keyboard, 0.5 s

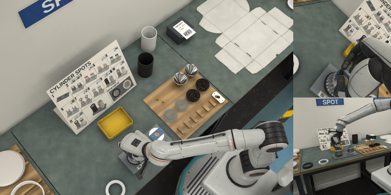R -8 1477 438, 2 100 0, -78 2 62, 7, tips 24 47 155, 25 87 157, 9 61 105, -14 57 94, -30 56 84. Base. Camera 1566, 4 89 45, 100 -4 0

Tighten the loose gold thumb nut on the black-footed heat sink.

> a2 w1 q28
